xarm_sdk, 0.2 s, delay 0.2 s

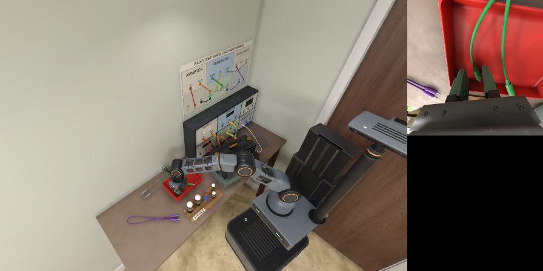R 545 -346 39, 4 1 -100, -86 -51 -4, 28. Base. Camera 758 255 1039, -39 -62 -68, -85 52 1
arm.set_servo_cartesian([544.6, -345.6, 38.6, -177.9, -0.7, -59.6])
arm.set_gripper_position(249)
base.move(0.0, 0.0, 0.0)

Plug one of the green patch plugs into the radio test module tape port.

arm.set_servo_cartesian([543.7, -344.9, 30.5, -179.9, -0.5, -58.5])
